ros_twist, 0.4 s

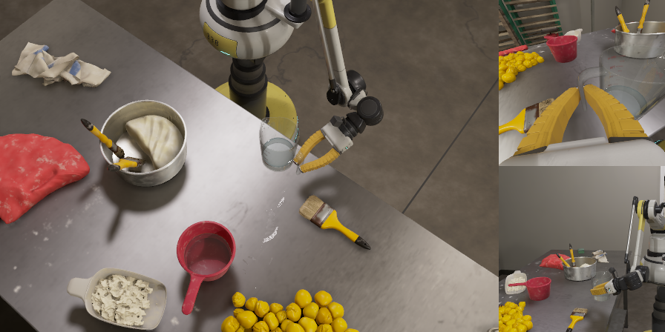R 389 500 88, 85 -32 -41, -32 -95 7, 7. Camera 1052 842 1480, -37 -29 -88, -62 78 0

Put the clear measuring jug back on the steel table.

twist: {linear: {x: 0.000, y: -0.001, z: -0.004}, angular: {x: -0.02, y: 0.00, z: 0.00}}
gripper: {position: 0.002}
